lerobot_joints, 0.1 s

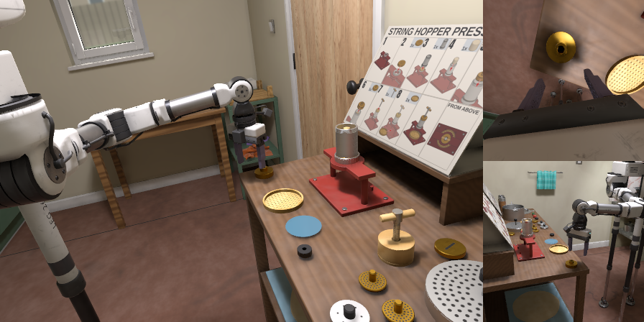R joints -94 82 84 89 98 96 -39, 606 430 66, 0 0 -100, 71 -71 0, 76. Torso joints 672. Base. Camera 593 -474 467, -2 92 -40, 99 -5 -15
{"j1.pos": -93.6, "j2.pos": 82.3, "j3.pos": 84.0, "j4.pos": 88.7, "j5.pos": 98.1, "j6.pos": 95.7, "j7.pos": -39.4, "grip.pos": 69, "t1.pos": 672.3, "forward.pos": 0.0, "left.pos": 0.0, "turn_left.pos": 0.0}

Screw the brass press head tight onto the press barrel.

{"j1.pos": -92.8, "j2.pos": 82.2, "j3.pos": 84.2, "j4.pos": 87.3, "j5.pos": 98.3, "j6.pos": 95.3, "j7.pos": -38.8, "grip.pos": 69, "t1.pos": 672.2, "forward.pos": 0.0, "left.pos": 0.0, "turn_left.pos": 0.0}
